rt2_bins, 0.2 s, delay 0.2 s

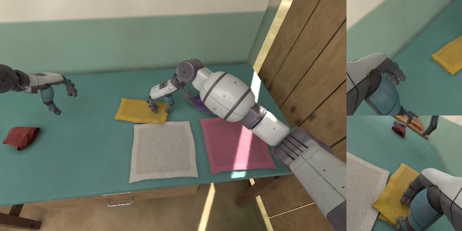R 714 -4 834, 1 2 -100, 22 98 2, 33, tips 22 32 153, 30 85 155, 6 85 154. L 699 383 944, 0 -1 -100, -95 30 0, 81, tips 21 -8 153, 29 -109 155, 6 -109 155. Base. Head -6 52. Camera 183 -8 1452, 62 -6 -78, -10 -99 0

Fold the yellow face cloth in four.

0 128 128 127 128 128 128 185 128 128 128 128 128 128 128 128 128 128 128 128 128 128 128 82 128 128 128 128 128 128 128 128 128 128 128 128 128 128
